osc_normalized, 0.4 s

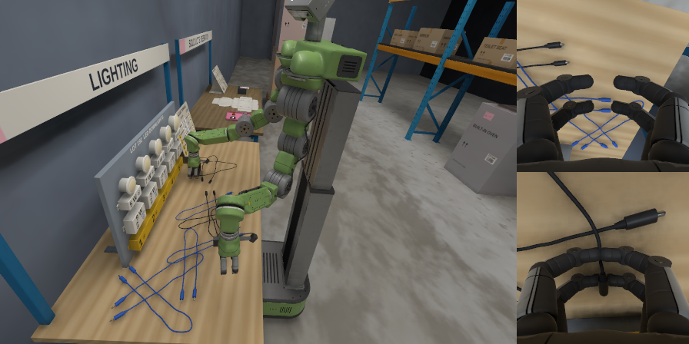R 545 -220 777, 0 0 -100, 3 100 0, 0, tips 19 -8 129, 18 3 129, -18 10 128, -18 -10 128. L 272 489 918, 0 -1 -100, -17 98 -1, 22, tips 18 19 130, 18 -19 131, -18 -19 131, -18 19 131. Base. Camera 239 1014 1636, -5 -84 -54, -100 0 10

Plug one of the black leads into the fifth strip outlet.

[0.002, 0.003, 0.139, 0.000, 0.000, 0.000, 1.00, 0.000, 0.000, 0.000, 0.000, 0.000, 0.000, 0.000, 0.000, 0.000, 0.000, 0.000, 0.000, 0.000, 0.000, 0.000, 0.000, 0.000, 0.000, 0.65, 0.000, 0.000, 0.000, 0.000, 0.000, 0.000, 0.000, 0.000, 0.000, 0.000, 0.000, 0.000, 0.000, 0.000, 0.000]
